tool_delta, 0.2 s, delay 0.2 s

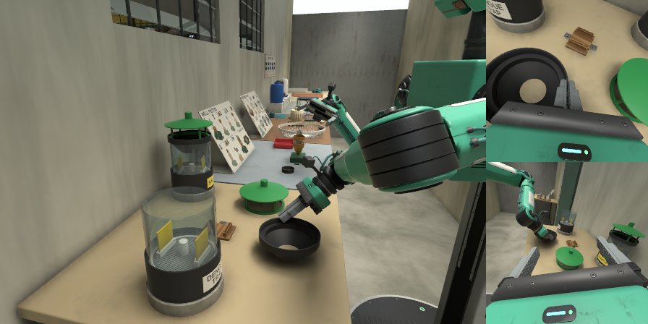R 262 179 1073, -52 7 -85, -79 -40 46, 110. L 109 389 695, -76 65 -5, -6 1 100, 3. Base. Camera 1290, 0 32 95, 100 1 0

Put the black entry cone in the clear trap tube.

R500500500500500500500 L504500496500500500497 B500500500
